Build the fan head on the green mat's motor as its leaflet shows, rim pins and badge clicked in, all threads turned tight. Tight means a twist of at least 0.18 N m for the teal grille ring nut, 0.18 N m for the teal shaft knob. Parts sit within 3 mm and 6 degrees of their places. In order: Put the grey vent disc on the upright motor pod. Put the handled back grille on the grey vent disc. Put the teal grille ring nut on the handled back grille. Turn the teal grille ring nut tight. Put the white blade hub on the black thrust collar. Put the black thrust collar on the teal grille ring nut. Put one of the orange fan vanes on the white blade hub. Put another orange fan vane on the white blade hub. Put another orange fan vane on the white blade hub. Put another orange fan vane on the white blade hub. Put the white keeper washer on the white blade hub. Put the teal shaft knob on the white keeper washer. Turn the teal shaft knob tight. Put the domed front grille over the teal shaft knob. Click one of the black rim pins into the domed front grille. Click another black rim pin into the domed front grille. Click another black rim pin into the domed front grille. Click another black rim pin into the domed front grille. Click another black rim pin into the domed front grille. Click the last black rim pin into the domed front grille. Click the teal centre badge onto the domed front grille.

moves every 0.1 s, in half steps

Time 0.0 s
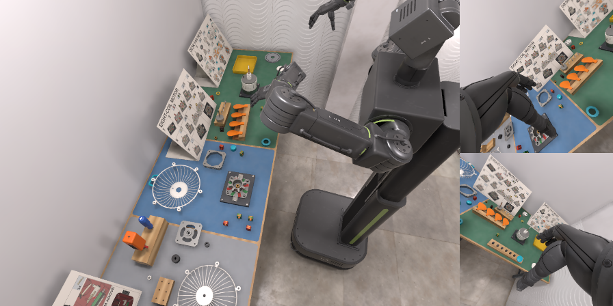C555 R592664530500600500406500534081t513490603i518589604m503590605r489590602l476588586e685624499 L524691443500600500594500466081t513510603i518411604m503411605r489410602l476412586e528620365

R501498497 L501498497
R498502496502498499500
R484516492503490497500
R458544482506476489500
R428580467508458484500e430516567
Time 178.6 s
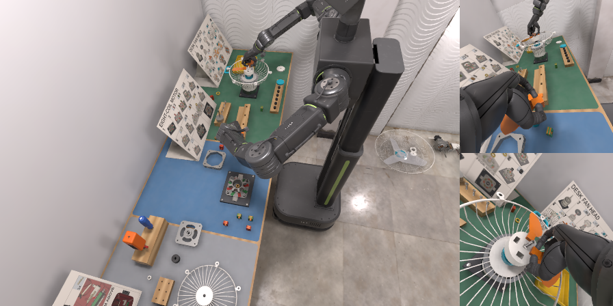C555 R510740570502600501402502520004t515528590i516552591m505538553r491536547l482535542e599664586 L497739445538592511519504402006t515474590i515450591m505462552r491464547l482465542e517668359

hold
Rt501504498i500496498
Rt499500500i500499500
Rt500499500i500501500
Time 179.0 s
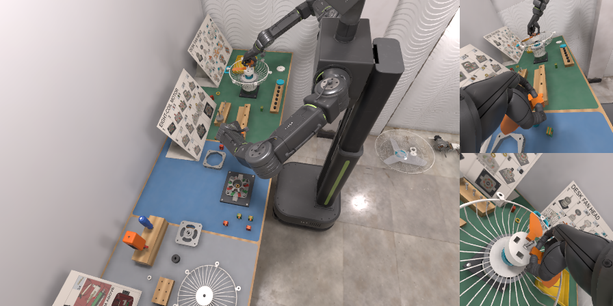C555 R510740570502600501402502520005t515527590i516552591m505538553r491536547l482535542e599664585 L497739444538592511519504402006t515474590i515450591m505462552r491464547l482465542e517668359

Rt500498500i500502500
Rt500498500i500503500
Rt500497500i500503500
hold
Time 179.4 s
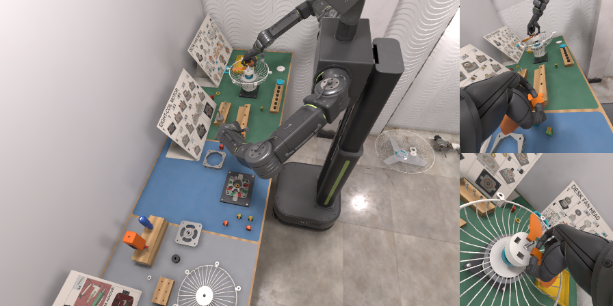C555 R510740570502600501402502520010t515525590i516556591m505538553r491536547l482535542e599664585 L497739444538592511519504402006t515474590i515450591m505462552r491464547l482465542e517668359

Rm500499504r500500501l500499503
Ri499500500m500500505r500498505l501498503
Rm500500505r500499504l500499505
Rt499499500m500500505r500499506l500499503
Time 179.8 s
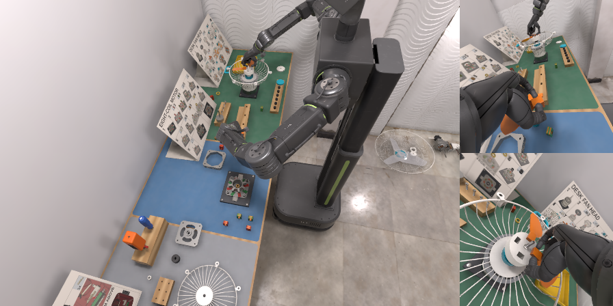C555 R510740570502600501402502520011t515523590i515556591m505537558r492535551l482533546e599664585 L497739444538592511519504402006t515474590i515450591m505462552r491464547l482465542e517668359

Rm500500504
R502490499m500499504r500499504l500500501
R502476499r500500502l501500501
R501456498m500500501
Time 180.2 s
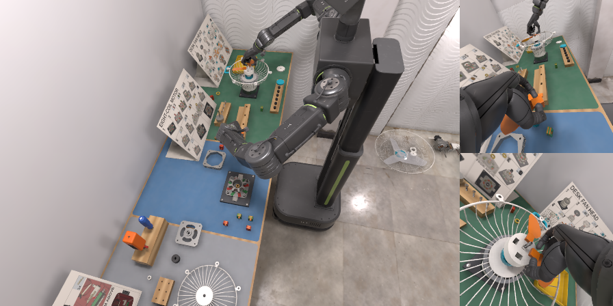C555 R510738570502600501402502520011t514523590i515556591m505536562r492534555l482533548e599664586 L497739444538592511519504402006t515474590i515450591m505462552r491464547l482465542e517668359

R500434494500498500500r500500501l500500501
R499426482500492500500l500500502
R496434462498482499500
R491454438496472499500t500498500i500502500
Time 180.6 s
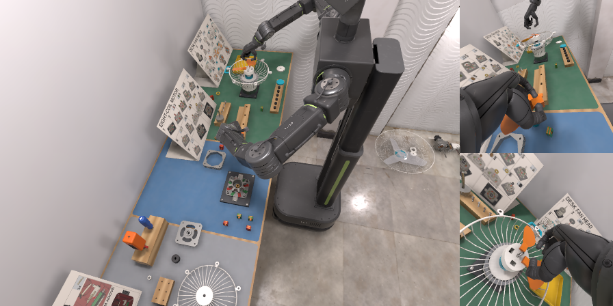C555 R510727566502600501401502514011t514523590i515556591m505537562r492534556l482533550e601660586 L497739444538592511519504402006t515474590i515450591m505462552r491464547l482465542e517668359

R488476418494462500500
R486490404492456500500
R484498399492454500500
R484498397492452500500
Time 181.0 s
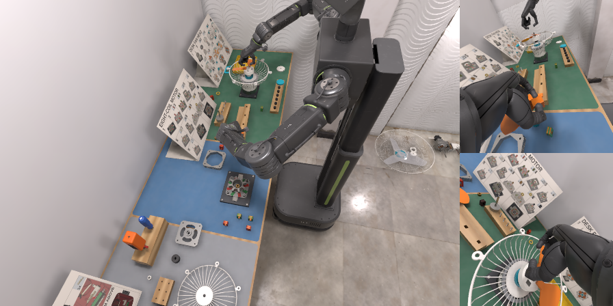C555 R507725551502600497401502489014t514521590i515558591m505537562r492534556l482533550e597663586 L497740444538592511519504402006t515474590i515450591m505462552r491464547l482465542e517668359

R485498396492452500500
R485500394492452500500
R485504394491452498500
R483510395491452498500
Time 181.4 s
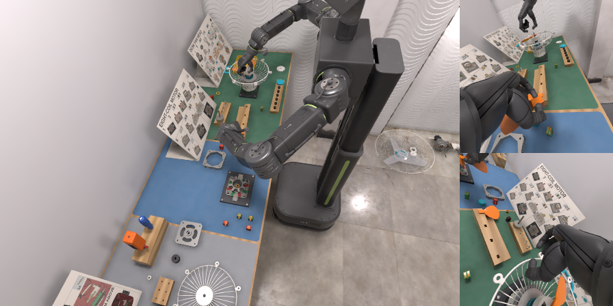C555 R504725533504600494408502461014t514521590i515558591m505537562r492534556l482533550e588668584 L497739444538592511519504402006t515474590i515450591m505462552r491464547l482465542e517668359

R484516397491452498500e430532478
R484526397491452498500e425536471
R484534397491452498500e421538464
R485546396493452496500e419542456
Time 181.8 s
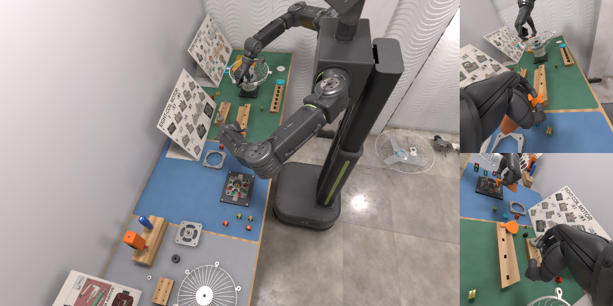C555 R501730515508599491423501437014t514521590i515558591m505537562r492534556l482533550e575674580 L497739444538592511519504402006t515474590i515450591m505462552r491464547l482465542e517668359

R485554396493452496500
R485562396495452495500
R484566397495452495500
R484568397495452495500
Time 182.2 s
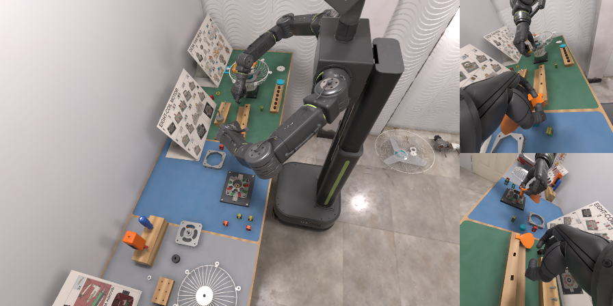C555 R498741497515598491444500417014t514521590i515558591m505537562r492534556l482533550e561682570 L497740444538592511519504402006t515474590i515450591m505462552r491464547l482465542e517668359

R483568395495452495500
R485570396495452495500
R485570396495454495500
R486574406495458497500
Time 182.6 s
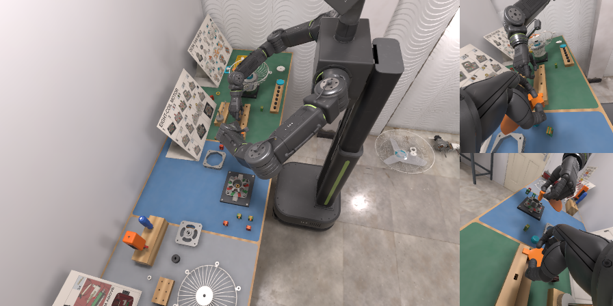C555 R495753480521598492470499405014t514521590i515558591m505537562r492534556l482533550e549691553 L497740444538592511519504402006t515474590i515450591m505462552r491464547l482465542e517668359

R489580424496466499500
R496580447498476499500
R499568473
R501548489
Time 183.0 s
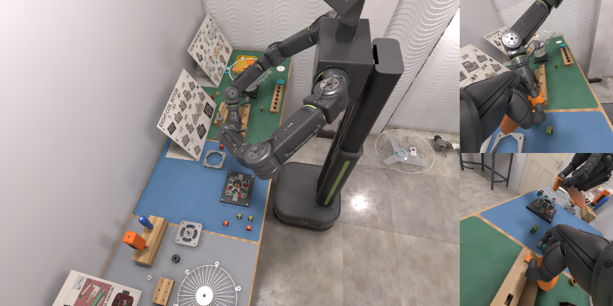C555 R494766471523597494483498402014t514521590i515558591m505537562r492534556l482533550e543698536 L497740444538592512519504402006t515474590i515450591m505462552r491464547l482465542e517668359

R502524499501498502500
hold
R503500503501500502500
hold
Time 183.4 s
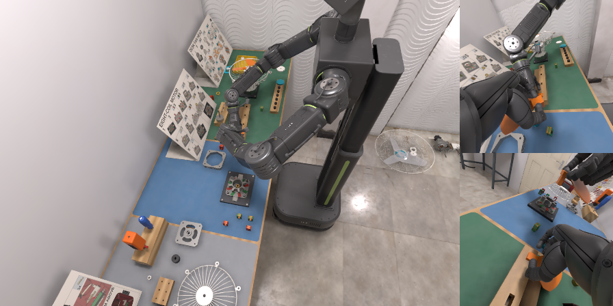C555 R494768471523597494483498401014t514521590i515558591m505537562r492534556l482533550e543699534 L497740444538592512519504402006t515474590i515450591m505462552r491464547l482465542e517668359

hold
R501506502
R501514502501502502500
R501520502
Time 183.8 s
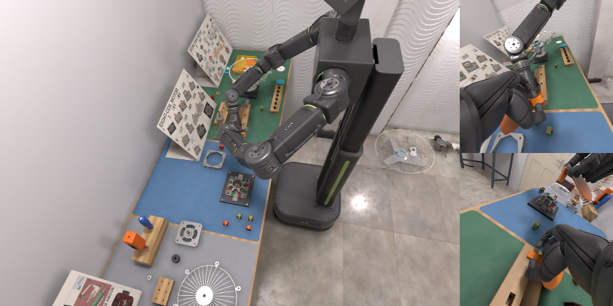C555 R494770471522597494483498402014t514521590i515558591m505537562r492534556l482533550e544700533 L497740444538592512519504402006t515474590i515450591m505462552r491464547l482465542e517668359

R502518501
R502516501
R502512501
R502508501
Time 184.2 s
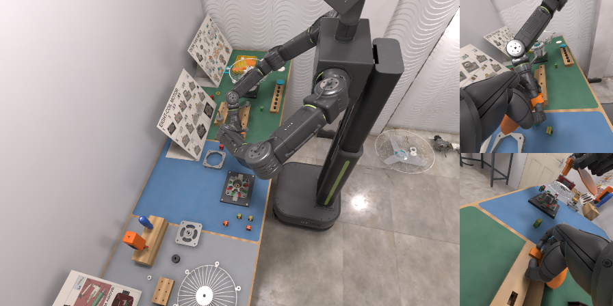C555 R494773471522597494483498402014t514521590i515558591m505537562r492534556l482533550e544701531 L497740444538592512519504402006t515474590i515450591m505462552r491464547l482465542e517668359

hold
hold
hold
Rt500504501i500495500
hold
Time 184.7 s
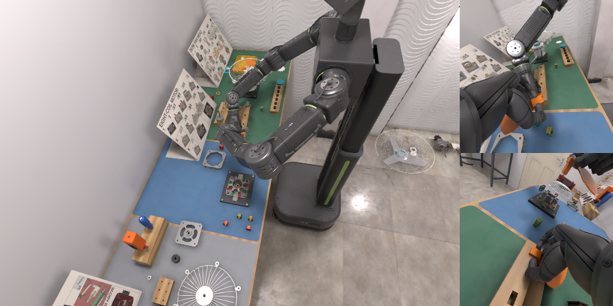C555 R494773471522597494482498402012t515522590i515556591m505537562r492534556l482533550e544701531 L497740444538592512519504402006t515474590i515450591m505462552r491464547l482465542e517668359

hold
Rt500503500i501495500
Rt500503500i501495500
Ri500501500
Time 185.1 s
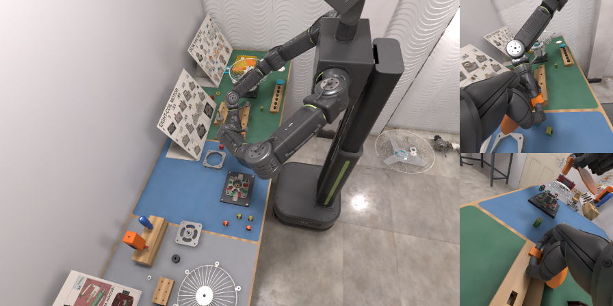C555 R493773471522597494483498402006t515525590i515551592m505537562r492534556l482533550e544701531 L497740444538592512519504402006t515474590i515450591m505462552r491464547l482465542e517668359

Rt500503501i500502500
Rt499500500i500498499
Rt500503499i501493498m500500498r500500498l500500499
R504502501t500506497i501490496m500500497l501500498
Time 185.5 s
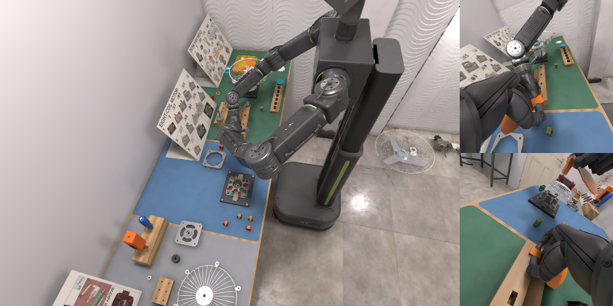C555 R494773471522597494483498402005t515526590i515551591m505537561r492534555l482533550e544701531 L497740444538592512519504402006t515474590i515450591m505462552r491464547l482465542e517668359

Rr500500497
Rt500507497i501492496m500500497l501500498
Rm500500497r500500498l501500498
Rr500500498
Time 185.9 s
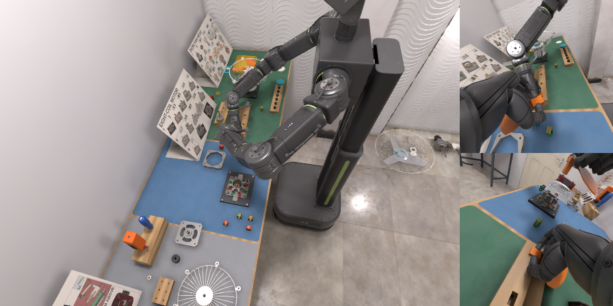C555 R494773471522597494482498402005t515527589i515550591m505537558r492534552l483533547e544701531 L497740444538592512519504402006t515474590i515450591m505462552r491464547l482465542e517668359

Rt501507498m500500497r500500498l500500498
hold
Rm500500498r500500498l500500498
R504490501m500500498r500500498e493492506
R504480501
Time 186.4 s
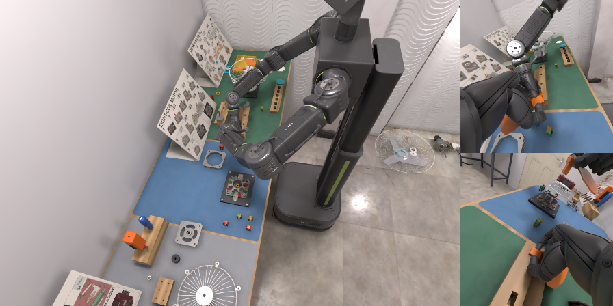C555 R494773471522597494483498402005t515526590i515550591m505537555r492533550l482533545e544701531 L497740444538592512519504402006t515474590i515450591m505462552r491464547l482465542e517668359

R502468501t500506498i501493497m500501498r500501498l500501499
R503460503t501503499i501496499
R500440508500504500500t500502499m500501500
R498426515500510500500m500500501r499501500l500501500
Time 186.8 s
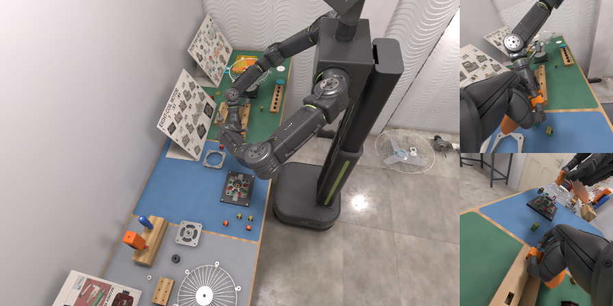C555 R494767471522597494482498402006t515526590i515550592m505538553r492534548l482534544e543698536 L497740444538592512519504402006t515474590i515450591m505462552r491464547l482465542e517668359

R492420529500522500500t500503499
R486424546500534500500t500504499i500495498r500501500
R481434557500542500500t501505498i501494497r500501499l500500499e517464570
R478442562500546500500t501506498m500500499
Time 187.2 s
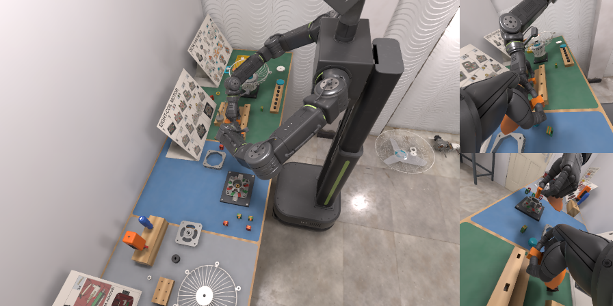C555 R491754478520598491466499406006t515526590i515550592m505538554r492535548l482535544e545692547 L497740444538592512519504402006t515474590i515450591m505462552r491464547l482465542e517668359

R479446564498546501500t501507497i501493496
R479446564498548501500t501508497i501492496l500501500
R479446564500548500500
R479448564500548500500t501509496r500501499
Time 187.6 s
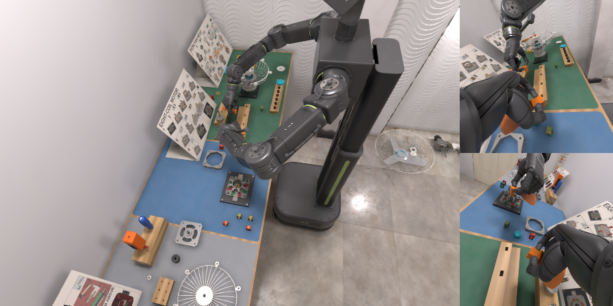C555 R487745488516598486441498420005t515526590i515550591m505538553r491536548l482535543e550687558 L497740444538592512519504402006t515474590i515450591m505462552r491464547l482465542e517668359

R478448562500548500500
R478448562501548502500
R478446562501548502500
R480448564501546502500
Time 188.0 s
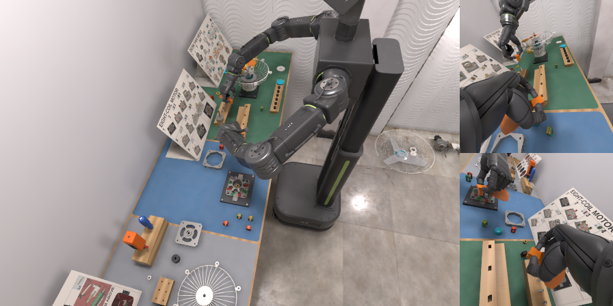C555 R482736499511598482420498440005t515526590i515550591m505538553r492537547l481535543e555682565 L497740444538592512519504402006t515474590i515450591m505462552r491464547l482465542e517668359

R479448564500546500500
R478448562500548500500
R478452562500548500500e514474521
R478456562501548502500t501508497e514476519
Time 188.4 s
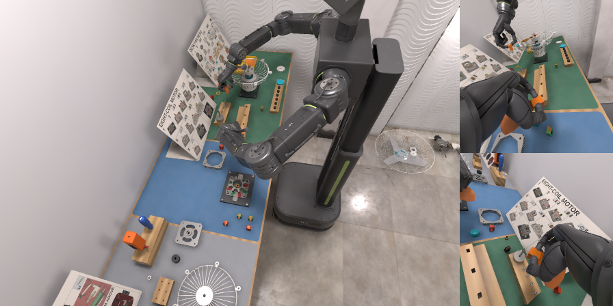C555 R478727510506598480407498464005t515526590i515550591m505538553r492537547l481535543e559677570 L497740444538592512519504402006t515474590i515450591m505462552r491464547l482465542e517668359

R478462562502548501500t500507497i501493497
R478466562502548501500t500504499i501496499
R478472562502548501500r500499501
R478476562502548501500t501505498i501495497
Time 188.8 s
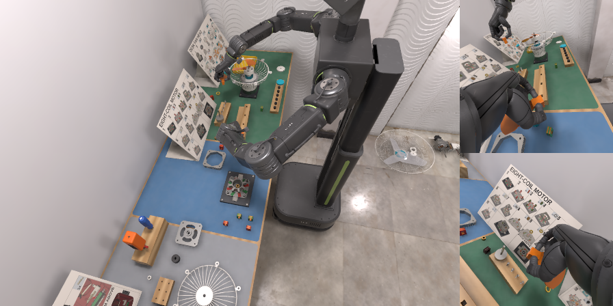C555 R474721521499598480400498492005t515526590i515550592m505538553r492536547l481535543e561674573 L497740444538592512519504402006t515474590i515450591m505462552r491464547l482465542e517668359

R478480562502548499500t501506498i501493497
R478484562502548499500t501507497i501493496r500500499
R478488562502548499500t501508497i502492496
R477492560502548501500t501509496i502491495
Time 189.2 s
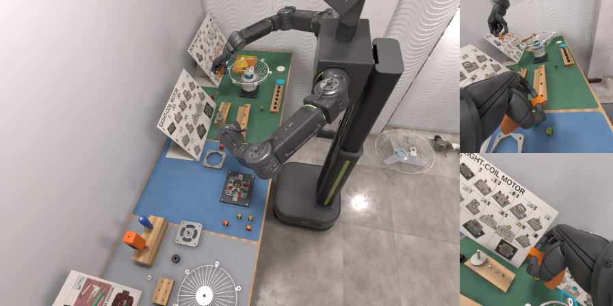C555 R469719531494598481402498520005t515526590i515550592m505538553r492536547l481536543e561674573 L497740444538592511519504402006t515474590i515450591m505462552r491464547l482465542e517668359

R477496560502548501500
R479498560502548501500
R479498560502548499500
R477498560502548499500e477498486
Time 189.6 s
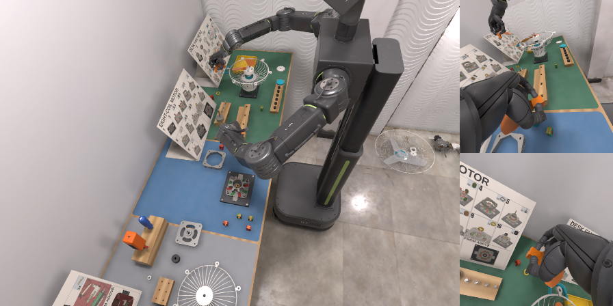C555 R465718542489598484412498547005t515526590i516550592m505538553r492536547l481536543e559675572 L497740444538592511519504402006t515474590i515450591m505462552r491464547l482465542e517668359

R477498560502548499500e475496484
R477500560502548499500e472494483
R478500562502548501500e471502479
R477500560502548499500e468500476
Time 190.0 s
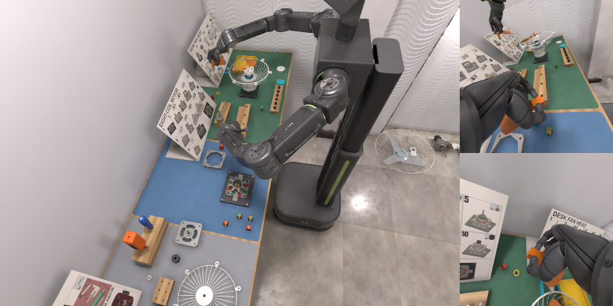C555 R460718553486598488429498570005t515526590i516550592m505538553r492536547l481536543e555674569 L497740444538592511519504402006t515474590i515450591m505462552r491464547l482465542e517668359

R477498560502548499500
R477498560502548499500
R479498558502546499500
R482498553502544499500
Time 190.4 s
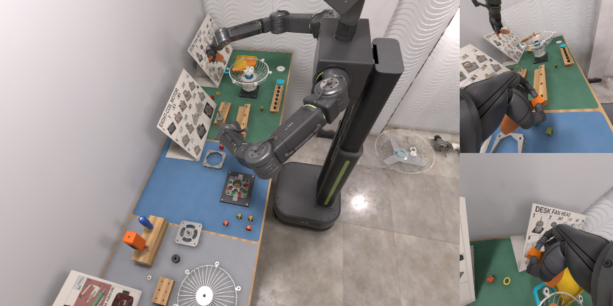C555 R456718563483598493451498587005t515526590i516550592m505538553r492536547l481536543e550674565 L497740444538592511519504402006t515474590i515450591m505462552r491464547l482465542e517668359

R487498541502534501500
R492498529502526501500
R496498516t501507497i500493496
Rt501507498i500494497r500501500
